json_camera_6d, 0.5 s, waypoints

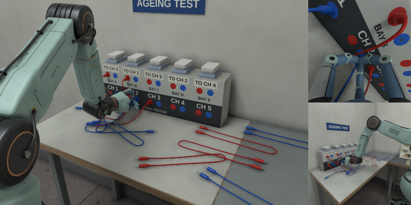R -94 -9 1165, 48 -10 87, 81 -31 -49, 0, tips 0 -10 134, 4 2 132, -8 6 135. Base. Camera 546, -3 -90 -43
{"arm": {"position": [-0.094, -0.009, 1.165], "rotation": [-0.322, -0.944, 0.068, 0.814, -0.312, -0.490], "gripper": 0.000, "thumb": [0.000, -0.010, 0.134], "index": [0.004, 0.002, 0.132], "middle": [-0.008, 0.006, 0.135]}, "base": [0.000, 0.000, 0.000]}

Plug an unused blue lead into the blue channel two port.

{"arm": {"position": [-0.104, -0.009, 1.144], "rotation": [-0.322, -0.944, 0.068, 0.813, -0.313, -0.490], "gripper": 0.027, "thumb": [0.000, -0.023, 0.132], "index": [0.018, 0.010, 0.132], "middle": [-0.020, 0.011, 0.132]}, "base": [0.000, 0.000, 0.000]}
